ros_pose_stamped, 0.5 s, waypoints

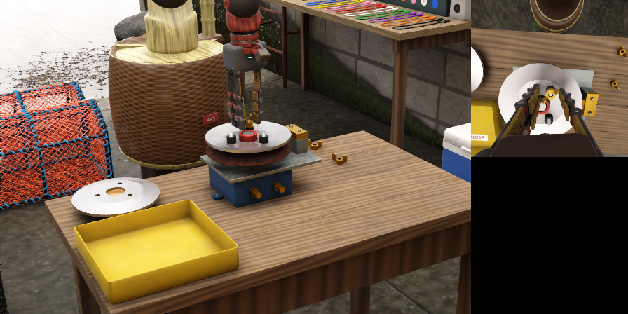R 613 -206 171, 0 0 -100, 16 99 1, 39. Base. Camera 1846 -1271 727, -71 59 -37, 65 76 -4
pose: {position: {x: 0.6131, y: -0.2063, z: 0.1705}, orientation: {x: 0.078, y: 0.997, z: 0.003, w: 0.002}}
gripper: {position: 0.0388}
base: {forward: 0.0000, left: 0.0000, turn_left: 0.000}

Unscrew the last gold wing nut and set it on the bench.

pose: {position: {x: 0.6132, y: -0.2056, z: 0.1706}, orientation: {x: 0.077, y: 0.997, z: -0.001, w: 0.002}}
gripper: {position: 0.0002}
base: {forward: 0.0000, left: 0.0001, turn_left: 0.000}
